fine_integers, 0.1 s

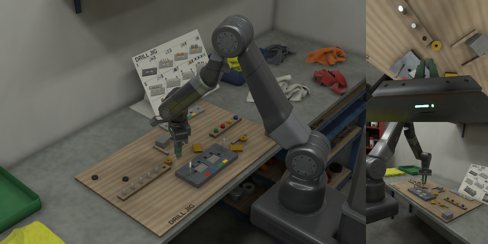R 527 87 82, 0 0 -100, 85 -53 0, 10. Base. Camera -458 1136 1163, 56 -62 -55, -74 -68 0
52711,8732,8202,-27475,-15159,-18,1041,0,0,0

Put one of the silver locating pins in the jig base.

50109,3996,8841,-26046,-17494,3,19,1,8,2
